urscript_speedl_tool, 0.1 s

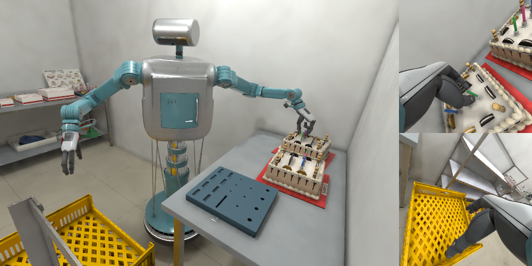R -508 471 726, 0 100 0, 19 0 -98, 96, tips 15 -12 123, 21 106 124, 4 106 125. L 611 389 1027, 0 100 0, -72 0 69, 11, tips 15 -28 124, 15 -65 125, 6 -43 66. Base. Camera 506, 2 38 92, 100 -5 0

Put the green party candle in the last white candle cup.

speedl(in_tool([0.000, 0.000, 0.000, 0.00, 0.00, 0.00]), a=5) # right
rq_move(0) # right
set_thumb([0.000, 0.000, 0.000]) # right
set_index([0.000, 0.000, 0.000]) # right
set_middle([0.000, 0.000, 0.000]) # right
speedl(in_tool([-0.025, 0.021, -0.154, 0.00, 0.00, 0.00]), a=5) # left
rq_move(189) # left
set_thumb([0.000, 0.000, 0.000]) # left
set_index([0.000, 0.000, 0.000]) # left
set_middle([0.000, 0.000, 0.000]) # left
set_base([0.000, 0.000, 0.00])
